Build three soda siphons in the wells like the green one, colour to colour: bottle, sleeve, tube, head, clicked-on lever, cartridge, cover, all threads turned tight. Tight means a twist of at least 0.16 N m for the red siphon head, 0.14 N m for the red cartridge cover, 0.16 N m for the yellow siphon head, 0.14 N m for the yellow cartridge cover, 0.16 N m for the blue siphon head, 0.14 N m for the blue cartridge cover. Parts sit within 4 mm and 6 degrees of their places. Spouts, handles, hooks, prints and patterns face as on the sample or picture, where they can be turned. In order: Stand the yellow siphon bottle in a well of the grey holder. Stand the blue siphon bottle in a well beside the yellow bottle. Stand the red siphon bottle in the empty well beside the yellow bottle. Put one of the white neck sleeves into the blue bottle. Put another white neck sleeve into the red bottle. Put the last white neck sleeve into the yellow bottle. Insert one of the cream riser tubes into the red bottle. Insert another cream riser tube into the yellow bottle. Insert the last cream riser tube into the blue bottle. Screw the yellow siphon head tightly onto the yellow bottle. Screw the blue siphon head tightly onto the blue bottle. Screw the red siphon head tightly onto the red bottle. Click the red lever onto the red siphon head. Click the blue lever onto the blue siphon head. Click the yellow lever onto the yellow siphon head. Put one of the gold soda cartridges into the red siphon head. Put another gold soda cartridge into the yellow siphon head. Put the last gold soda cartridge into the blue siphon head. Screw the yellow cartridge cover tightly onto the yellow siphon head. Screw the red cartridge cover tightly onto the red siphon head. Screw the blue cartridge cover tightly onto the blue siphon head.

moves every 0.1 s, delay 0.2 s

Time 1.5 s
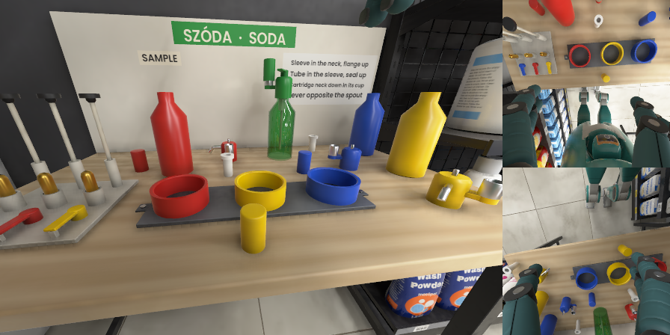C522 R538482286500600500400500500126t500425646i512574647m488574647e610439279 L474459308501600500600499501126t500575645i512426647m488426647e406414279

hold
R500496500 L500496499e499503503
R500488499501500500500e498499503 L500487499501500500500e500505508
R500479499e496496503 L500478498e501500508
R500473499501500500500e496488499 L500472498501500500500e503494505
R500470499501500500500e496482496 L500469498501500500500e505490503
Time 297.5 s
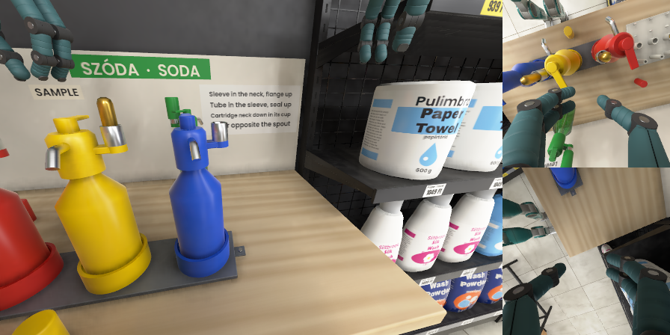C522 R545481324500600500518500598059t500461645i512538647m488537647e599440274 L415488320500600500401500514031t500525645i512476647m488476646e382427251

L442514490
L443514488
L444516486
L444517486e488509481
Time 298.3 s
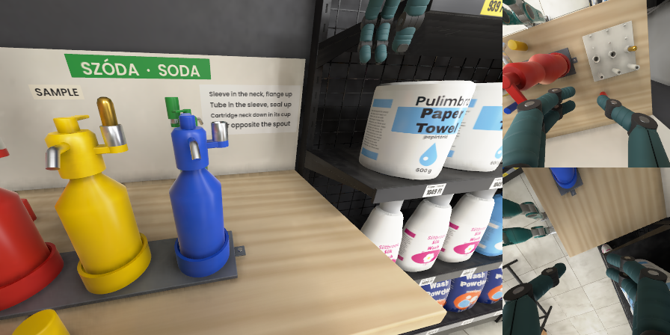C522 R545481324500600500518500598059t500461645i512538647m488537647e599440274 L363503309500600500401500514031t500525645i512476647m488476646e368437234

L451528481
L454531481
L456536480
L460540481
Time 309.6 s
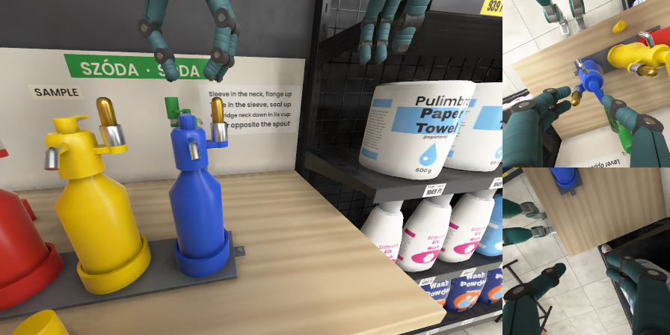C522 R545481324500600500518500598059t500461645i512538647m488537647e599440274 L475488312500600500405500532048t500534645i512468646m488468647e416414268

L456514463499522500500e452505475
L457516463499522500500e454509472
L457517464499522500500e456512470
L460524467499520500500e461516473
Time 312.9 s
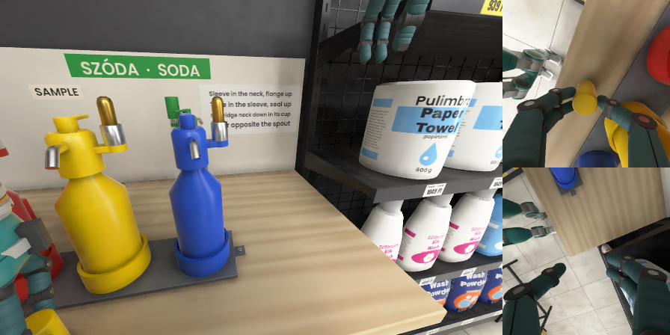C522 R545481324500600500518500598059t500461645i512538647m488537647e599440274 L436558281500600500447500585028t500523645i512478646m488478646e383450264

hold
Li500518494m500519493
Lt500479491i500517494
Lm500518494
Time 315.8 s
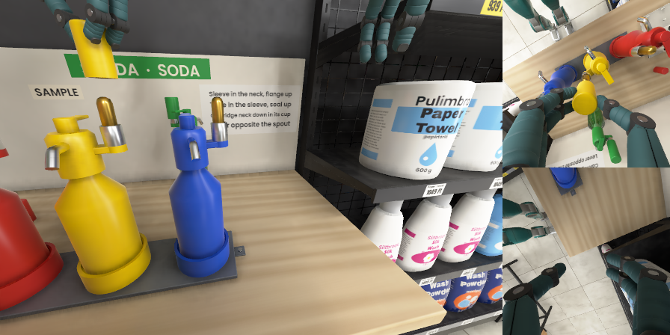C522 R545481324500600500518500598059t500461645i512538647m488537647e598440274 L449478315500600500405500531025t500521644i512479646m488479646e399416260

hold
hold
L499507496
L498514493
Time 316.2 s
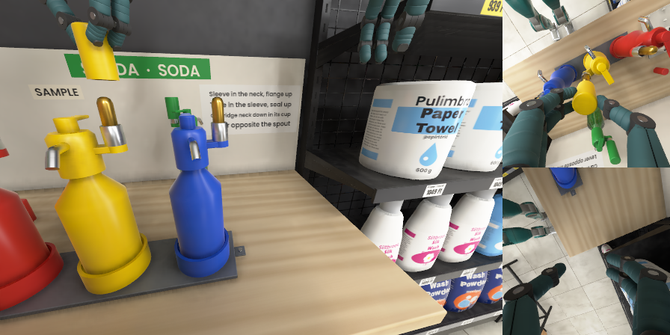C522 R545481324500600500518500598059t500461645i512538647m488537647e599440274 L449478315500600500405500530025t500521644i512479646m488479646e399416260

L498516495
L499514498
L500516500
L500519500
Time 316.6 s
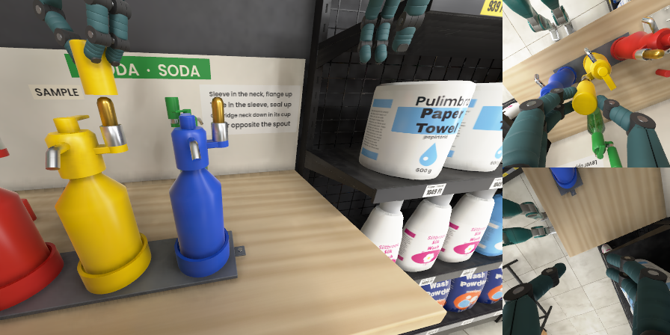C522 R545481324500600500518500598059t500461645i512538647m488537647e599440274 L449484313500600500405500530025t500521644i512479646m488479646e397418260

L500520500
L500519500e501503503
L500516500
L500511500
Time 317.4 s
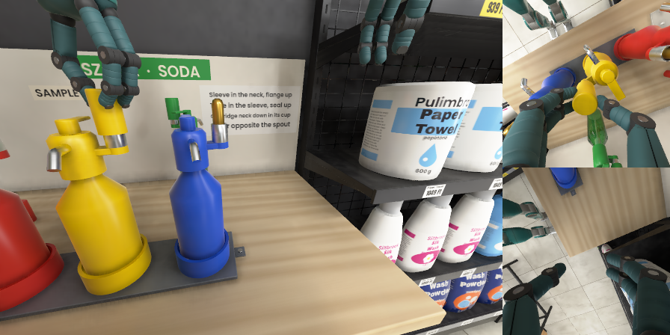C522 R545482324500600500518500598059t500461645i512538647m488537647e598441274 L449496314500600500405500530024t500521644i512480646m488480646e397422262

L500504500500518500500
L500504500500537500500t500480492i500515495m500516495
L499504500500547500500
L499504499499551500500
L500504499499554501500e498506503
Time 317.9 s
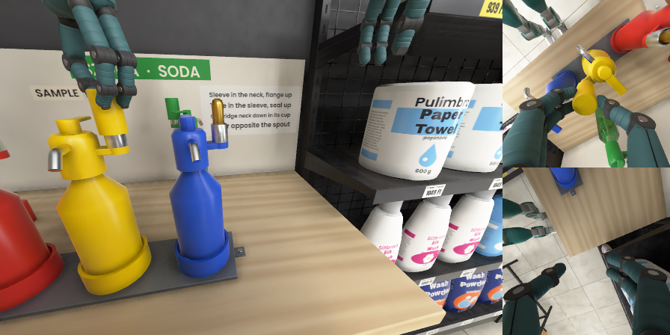C522 R545482324500600500518500598059t500461645i512538647m488537647e598441274 L449496314500600500420500560024t500521644i512480646m488480646e395424263

L500504500500554501500
L501504500500554500500
L500504499500553500500
L500504499500554500500
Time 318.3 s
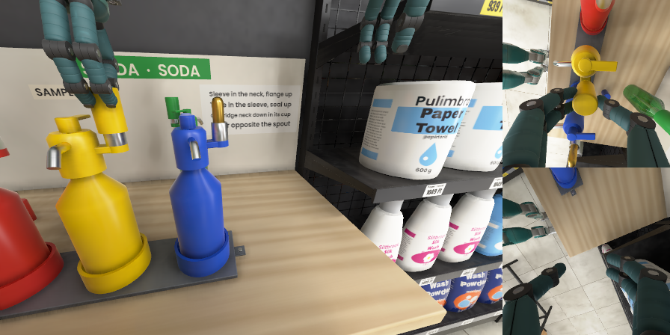C522 R545481324500600500518500598059t500461645i512538647m488537647e599440274 L449495314500600500486499599024t500521644i512480646m488480646e394426264

L500504499499554500500e498507502
L500504499499553500500e498506502
L500504499500553500500e498508503
L500504499500554500500e496509502
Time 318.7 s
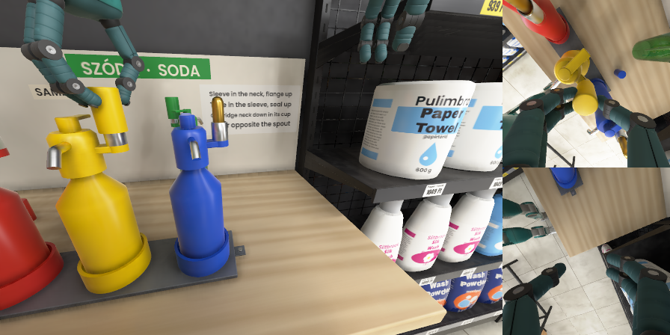C522 R545481324500600500518500598059t500461645i512538647m488537647e599440274 L449496314500600500559500581024t500521644i512480646m488480646e393430265

L499503499500554500500e497507501
L499504499500554500500
L500504499499554500500
L500504499499554500500
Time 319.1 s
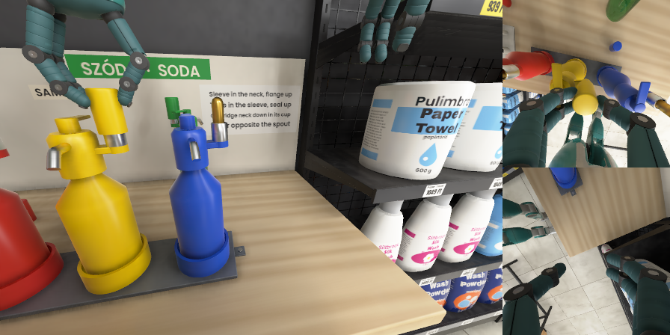C522 R545481324500600500518500598059t500461645i512538647m488537647e599440274 L449496314500600501599500515024t500521644i512480646m488480646e392433265

L499504499499554500500e497506501
L499504499499554500500e497505500
L499504499499554500500e497507501
L499504499499554500500e497507501
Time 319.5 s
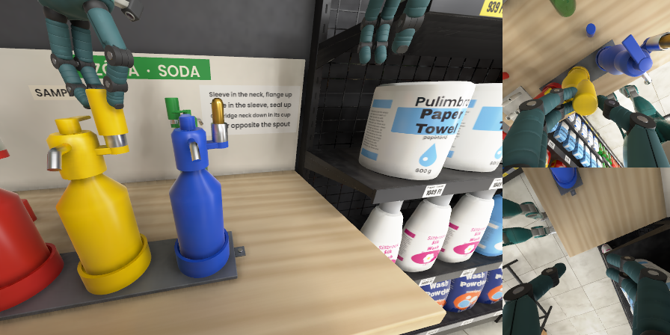C522 R545481324500600500518500598059t500461645i512538647m488537647e598440274 L449496313500600501581500441024t500521644i512480646m488480646e391435266

L499504499499554500500e497509502
L498504499499553500500e497508501
L498504500499553500500e497507501
L498504500499548500500e498506501
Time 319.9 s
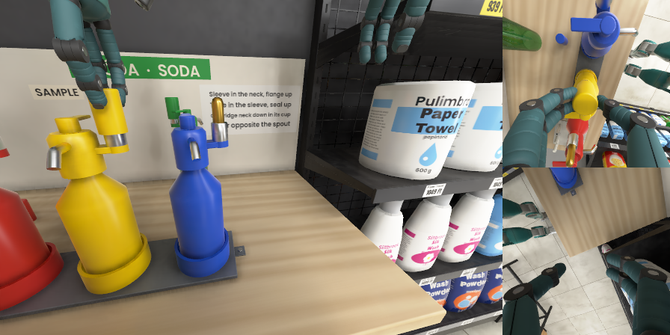C522 R545481324500600500518500598059t500461645i512538647m488537647e599440274 L449496313500600501515501401024t500521644i512480646m488480646e390438267

L499504500499541500500
L499503499499525500500
L500504499499510500500
hold
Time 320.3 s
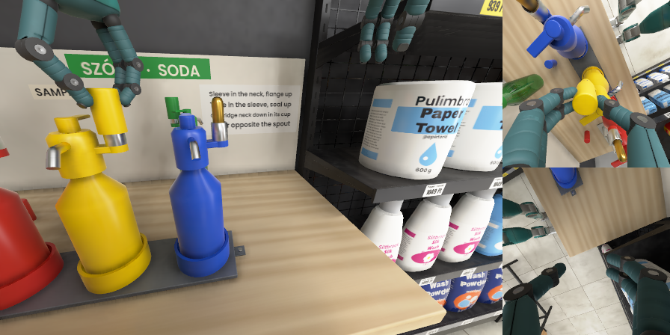C522 R545481324500600500518500598059t500461645i512538647m488537647e599440274 L449496313500600501454501411024t500521644i512480646m488480646e389440267

hold
L499502500t500485495i500512497m500512497
L499500500t500495499i500504499m500504499
Lt500501500i500499500m500499500
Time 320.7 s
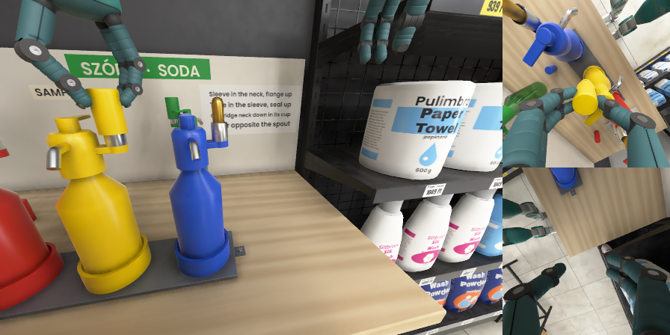C522 R545481324500600500518500598059t500461645i512538647m488537647e599440274 L449496313500600500450501413025t500521644i512479646m488480646e389440267

L500500499500497500500t500502500i500498500m500498500
L500501499500483500500t500503500i500497500m500497500
L500501499500466501500t500504500i500496500m500496500
L500500500500455501500t500506500i500494500m500493500e502493499
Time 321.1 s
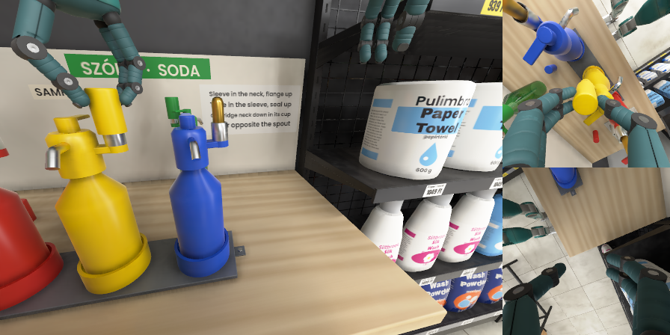C522 R545481324500600500518500598059t500461645i512538647m488537647e599440274 L449496313500600500459501409030t500524645i512477646m488477646e389440267

L501500500500451500500i500495500m500493500
L501500500500449500500i500496500m500495500
L500500500500449500500m500499500e502493498
L500501500500449500500t500501500
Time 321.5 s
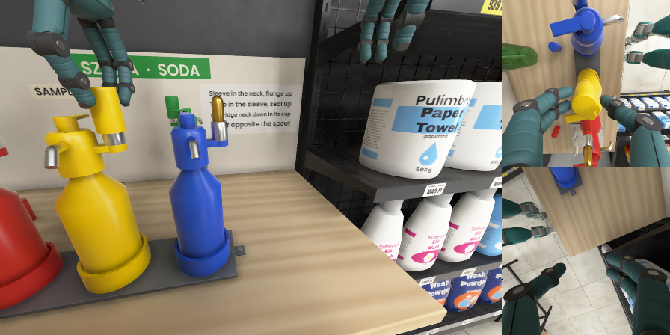C522 R545481324500600500518500598059t500461645i512538647m488537647e599440274 L449495313500600500528500404042t500530645i512471646m488470646e390437267

L501500501501448500500
L501501501500448500500
L500500501500448500500e503493499
L500500501500448500500
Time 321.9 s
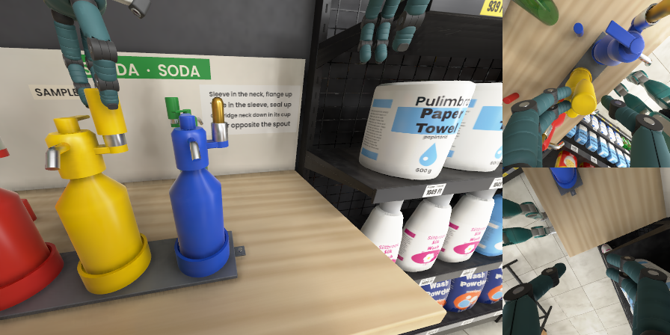C522 R545481324500600500518500598059t500461645i512538647m488537647e599440274 L449496313500600500586500449043t500531645i512470646m488470646e391435266

L501500500501448500500
L500501500500448500500
L499500501500449500500e503492498
L500500501500448500500
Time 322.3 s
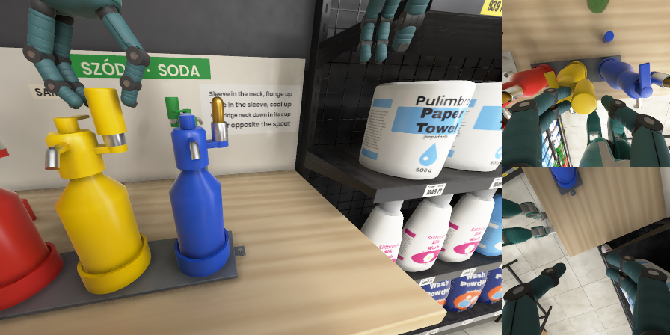C522 R545481324500600500518500598059t500461645i512538647m488537647e599440274 L449496313500600500595500533043t500531645i512470646m488470646e392433265

L500500501500448501500
L500501500500449501500
L500500501500449500500e504491498
L499500500500448500500
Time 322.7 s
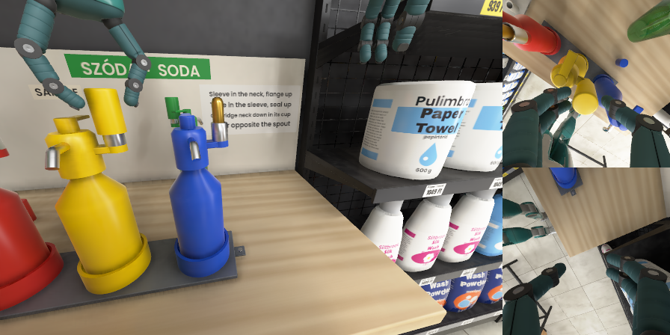C522 R545481324500600500518500598059t500461645i512538647m488537647e599440274 L449496314500600500554500584043t500531645i512470646m488470646e393430265

L499500500500449500500
L500500500501449500500
L499500500500448500500e504491497
L499500500500448500500
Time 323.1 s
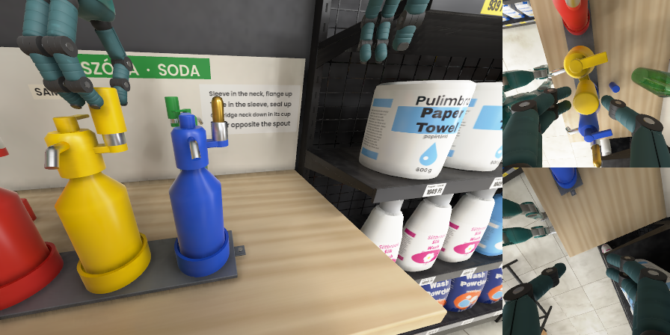C522 R545481324500600500518500598059t500461645i512538647m488537647e599440274 L449496314500600500472500596043t500531645i512470646m488470646e394426264

L500500500500448500500
L500501499500449501500
L499500500500449501500
L499500499500448500500e505491497
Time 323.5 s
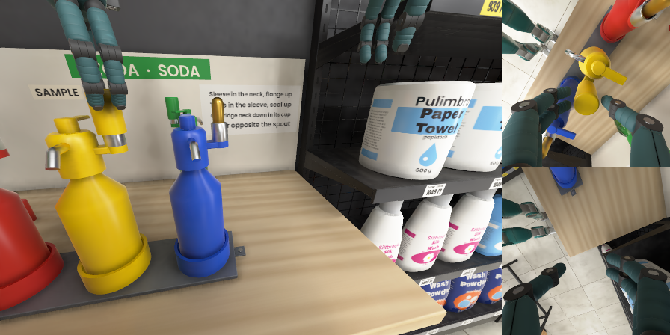C522 R545481324500600500518500598059t500461645i512538647m488537647e599440274 L449496314500600500418500558043t500531645i512470646m488470646e396423263

L500500499500449500500t500497500i500503500m500504500
L500500499500454500500t500493500i500506500m500507500
L500501499500462500500t500494499i500504499m500505499
L500500500501477500500t500499500i500502500m500502500
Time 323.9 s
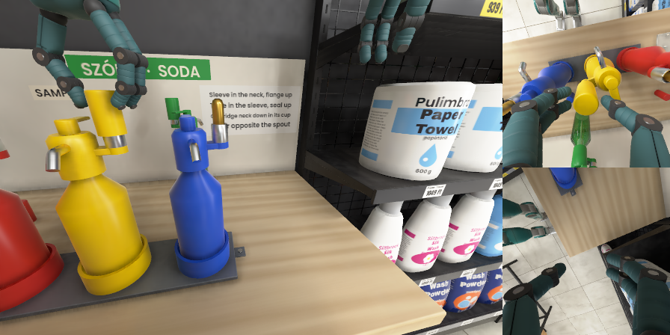C522 R545482324500600500518500598059t500461645i512538647m488537647e598441274 L448496313500600500401500488038t500528645i512473646m488473646e398420261

Lt500497501i500504501m500504501
Lt500497501i500503501m500504501
Li500504500m500504500
Lt500495498i500503499m500505498
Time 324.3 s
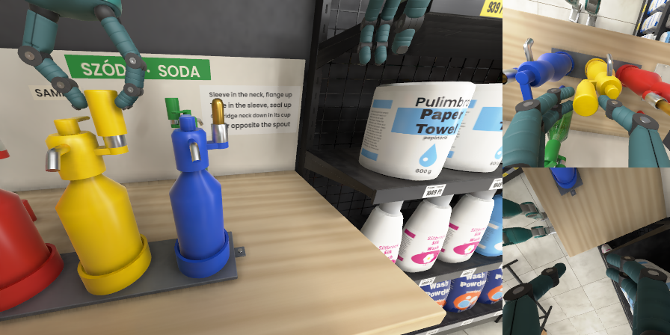C522 R545482324500600500518500598059t500461645i512538647m488537647e598441274 L448496313500600501405500468030t500524646i512477647m488477647e398419261

Lt500486495i500510497m500512496
Lt500478490i500516494m500518493
Lt500479491
Lt500481493i500513496m500517495
Lt500485495i500510497m500514496
L500500500500503500500
L500501501499518500500e501500501
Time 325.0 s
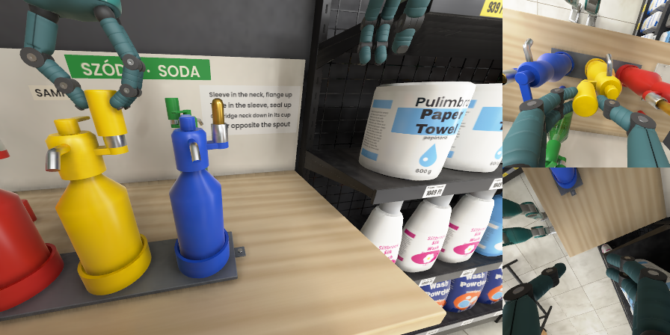C522 R545482324500600500518500598059t500461645i512538647m488537647e598441274 L448496313500600501405500469026t500522645i512480646m488478646e398419261

L500503501499535500500
L500503501500546500500
L500503500500551500500t500483494i500511497m500515495
L500503500500552500500t500481492i500513496m500517494
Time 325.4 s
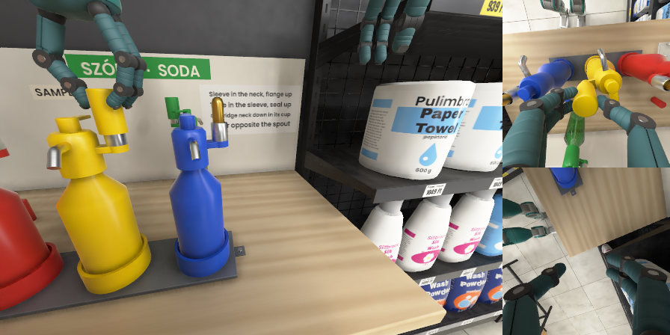C522 R545481324500600500518500598059t500461645i512538647m488537647e598440274 L448496314500600500401500512026t500522645i512480646m488478646e397420262

L500502500499553500500t500479491i500514495m500518493
L500502500499554500500m500518494e497509504
L500502501500554500500m500519494
L500502500500554500500t500478491i500515495m500519493
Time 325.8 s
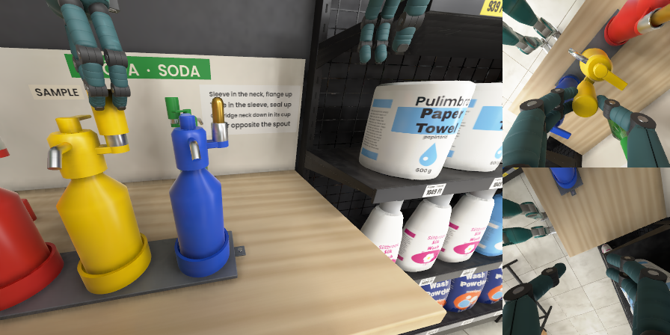C522 R545481324500600500518500598059t500461645i512538647m488537647e599440274 L449496314500600500438500578025t500522644i512480645m488478646e395424263

L500502499500553500500
L501502500500553500500e498506502
L501502500500554500500
L501502499499554500500
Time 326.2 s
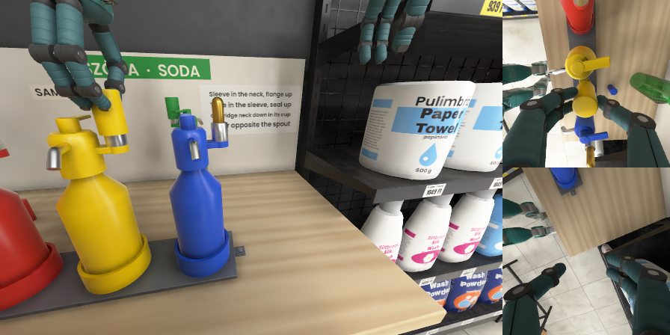C522 R545481324500600500518500598059t500461645i512538647m488537647e599440274 L449496314500600500511499599025t500522644i512480645m488478646e393428264

L500502499499554500500
L500502499500554500500e498506502
L500502499500553500500
L501502499500553500500
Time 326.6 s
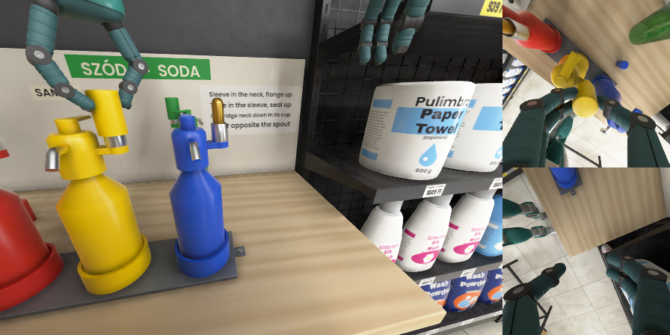C522 R545481324500600500518500598059t500461645i512538647m488537647e599440274 L449497314500600500584500554025t500522644i512480645m488478646e392431265

L500502499500553500500
L499502499500554500500e497506501
L499502499499553500500
L499502499499553500500
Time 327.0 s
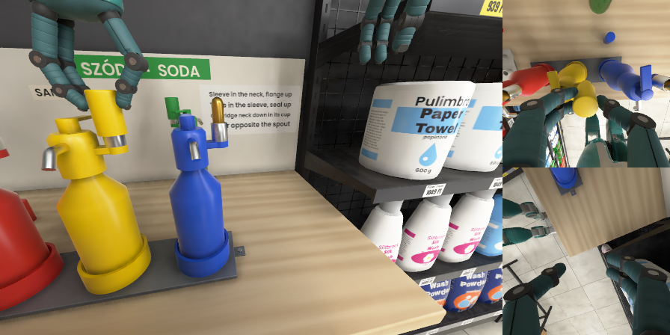C522 R545481324500600500518500598059t500461645i512538647m488537647e599440274 L449496313500600500598500478025t500522644i512481645m488478646e391433266

L498502500500553500500e498506501
L498502500500553500500
L498503499500553500500
L498503499499554500500
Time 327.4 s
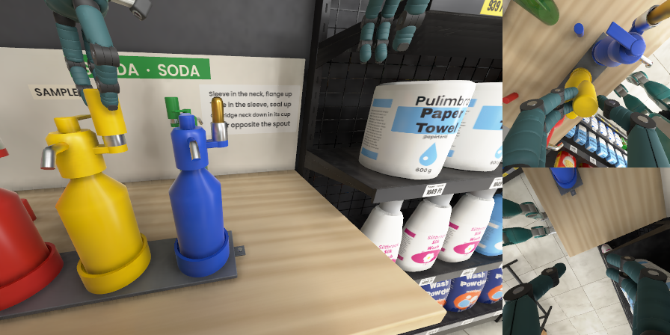C522 R545481324500600500518500598059t500461645i512538647m488537647e599440274 L449497313500600501554500416025t500522644i512481645m488478646e391436266

L498502500499554500500e498505501
L498503501499553500500
L498503500500552500500
L498502500500548500500
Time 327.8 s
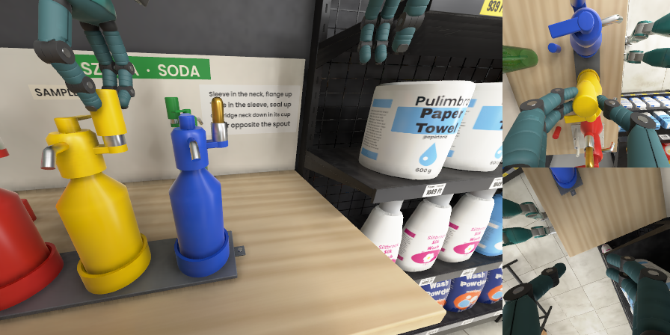C522 R545481324500600500518500598059t500461645i512538647m488537647e599440274 L449496313500600500488500401025t500522644i512481645m488478646e390439267

L498502500500541500500e499503500
L498503501499525500500
hold
hold
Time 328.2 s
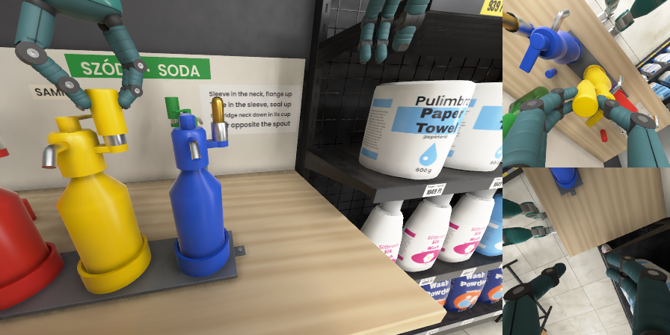C522 R545481324500600500518500598059t500461645i512538647m488537647e599440274 L449497313500600500435500424025t500522644i512481645m488478646e389440267

hold
L499501500t500484494i500511497m500515495
L499500500t500494498i500504499m500505499
Lt500501500i500499500m500499500
L499500500500497501500t500502500i500498500m500498500
L499500500500482501500t500503500i500497500m500497500
